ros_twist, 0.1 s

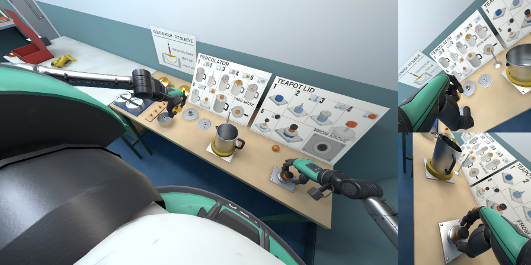R 415 -201 863, 0 0 -100, 71 70 0, 34, tips 15 23 124, 24 71 125, 6 71 125, -10 41 63, -22 39 58. L 373 327 1013, 1 0 -100, -100 0 -1, 20, tips 16 -22 107, 17 -71 107, 6 -44 74, -10 -40 66, -22 -39 60. Base. Head 31 54. Camera 70 37 1433, 49 30 -82, 51 -86 -1

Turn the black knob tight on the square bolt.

right_twist: {linear: {x: 0.005, y: 0.005, z: 0.006}, angular: {x: 0.00, y: -0.02, z: 1.78}}
right_gripper: {position: 0.033}
right_thumb: {thumb_x: 0.000, thumb_y: 0.000, thumb_z: 0.000}
right_index: {index_x: 0.000, index_y: 0.000, index_z: 0.000}
right_middle: {middle_x: 0.000, middle_y: 0.000, middle_z: 0.000}
right_ring: {ring_x: 0.002, ring_y: -0.001, ring_z: 0.010}
right_little: {little_x: 0.000, little_y: 0.000, little_z: 0.000}
left_twist: {linear: {x: 0.000, y: 0.000, z: 0.000}, angular: {x: 0.00, y: 0.00, z: 0.00}}
left_gripper: {position: 0.021}
left_thumb: {thumb_x: 0.000, thumb_y: 0.000, thumb_z: 0.000}
left_index: {index_x: 0.000, index_y: 0.000, index_z: 0.000}
left_middle: {middle_x: 0.000, middle_y: 0.000, middle_z: 0.000}
left_ring: {ring_x: 0.000, ring_y: 0.000, ring_z: 0.000}
left_little: {little_x: 0.000, little_y: 0.000, little_z: 0.000}
cmd_vel: {linear: {x: 0.000, y: 0.000}, angular: {z: 0.00}}
head: {pan: 0.00, tilt: 0.00}
